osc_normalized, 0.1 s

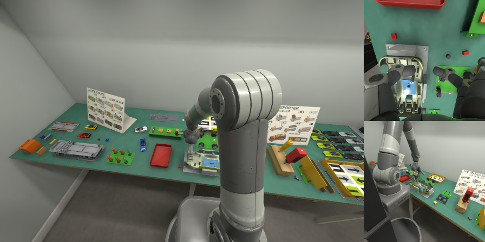R 481 138 102, 0 0 -100, 100 -5 0, 39, tips 0 -32 158, 30 124 157, 0 30 160, -30 124 157. Base. Camera 21 163 811, 70 5 -71, 8 -100 0

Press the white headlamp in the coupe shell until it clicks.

[0.000, -0.001, -0.018, 0.000, 0.000, 0.000, 0.49, 0.000, 0.000, 0.000, 0.000, 0.000, 0.000, 0.000, 0.000, 0.000, 0.000, 0.000, 0.000, 0.000, 0.000, 0.000]
